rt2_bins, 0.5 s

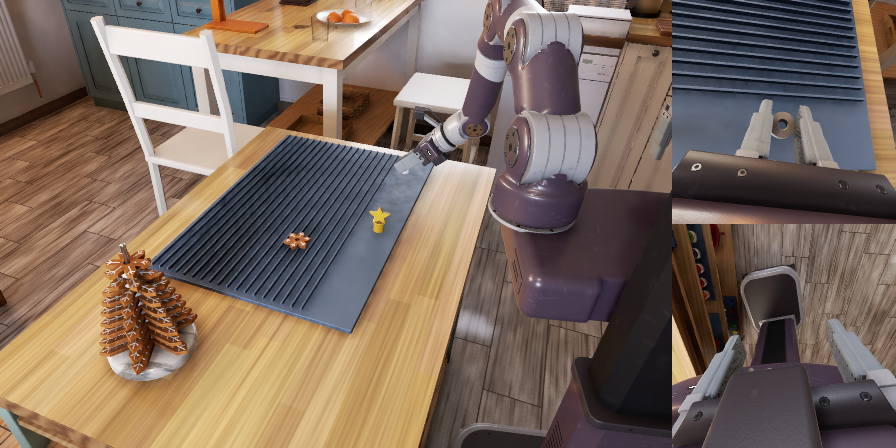R 257 -112 273, 0 0 -100, 0 -100 0, 94. L 514 384 68, 26 66 -71, 93 -35 2, 27. Base. Camera -619 405 693, 80 11 -59, 14 -99 1

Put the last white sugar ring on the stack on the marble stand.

0 128 128 128 128 128 128 0 53 180 160 128 128 164 192 128 128 128
